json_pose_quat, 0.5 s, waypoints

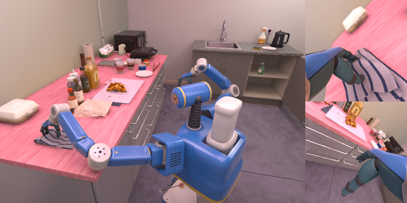R 339 -349 522, 0 0 -100, 100 0 0, 96, tips 15 -12 123, 21 106 124, 4 106 125. L 644 540 432, 2 1 -100, -87 -49 -2, 50, tips 15 -20 123, 21 -86 126, 4 -84 125. Base. Camera -352 794 1136, 58 -65 -49, -74 -67 0
{"right": {"position": [0.339, -0.349, 0.522], "rotation": [0.001, -0.707, -0.707, 0.000], "gripper": 0.096, "thumb": [0.015, -0.012, 0.123], "index": [0.021, 0.106, 0.124], "middle": [0.004, 0.106, 0.125]}, "left": {"position": [0.644, 0.540, 0.432], "rotation": [0.008, -0.862, 0.507, -0.005], "gripper": 0.050, "thumb": [0.015, -0.020, 0.123], "index": [0.021, -0.086, 0.126], "middle": [0.004, -0.084, 0.125]}, "base": [0.000, 0.000, 0.000]}

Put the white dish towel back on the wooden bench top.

{"right": {"position": [0.339, -0.348, 0.522], "rotation": [0.001, -0.707, -0.707, 0.001]}, "left": {"position": [0.533, 0.479, 0.425], "rotation": [0.001, -0.861, 0.508, 0.000], "gripper": 0.053, "thumb": [0.015, -0.014, 0.124], "index": [0.021, -0.084, 0.126], "middle": [0.004, -0.080, 0.125]}}
